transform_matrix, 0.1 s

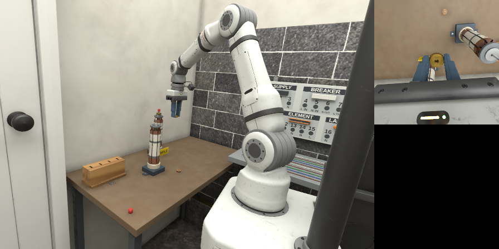R 517 -269 272, 0 0 -100, 16 99 0, 27. Base. Camera 42 585 450, 42 -88 -23, -89 -45 9
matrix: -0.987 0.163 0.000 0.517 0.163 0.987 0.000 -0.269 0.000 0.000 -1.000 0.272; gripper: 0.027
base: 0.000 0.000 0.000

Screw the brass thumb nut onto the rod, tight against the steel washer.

matrix: -0.988 0.154 -0.002 0.537 0.154 0.988 0.008 -0.221 0.004 0.008 -1.000 0.284; gripper: 0.019
